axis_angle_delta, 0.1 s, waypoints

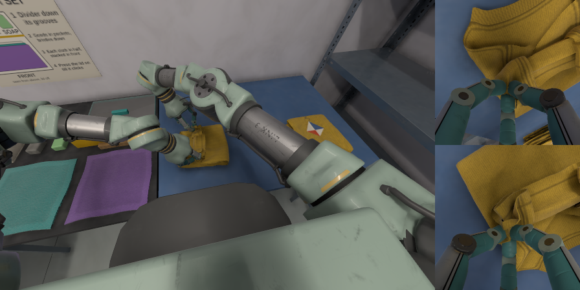R 554 1 54, -19 -40 -90, -50 83 -27, 2, tips 0 -9 148, 8 5 148, -6 6 147. L 408 11 54, 19 -40 -90, 98 8 17, 3, tips 0 9 147, 9 -5 147, -8 -4 147. Base. Head -12 54. Camera 98 -13 551, 57 -12 -82, -20 -98 0

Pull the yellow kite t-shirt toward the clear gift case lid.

right position: 0.0 0.0 0.1; rotation: 0.99 -0.12 0.02 0.8; gripper: 3.6; thumb: 0.0 2.9 -2.0; index: -3.4 -2.0 -3.0; middle: 3.1 -2.0 -2.8
left position: 0.0 0.0 0.1; rotation: 0.98 -0.18 -0.06 0.7; gripper: 3.4; thumb: 0.0 -2.8 -1.9; index: -3.2 1.8 -2.7; middle: 3.3 1.9 -2.9
base: 0.0 0.0 0.0
head: -0.1 0.0
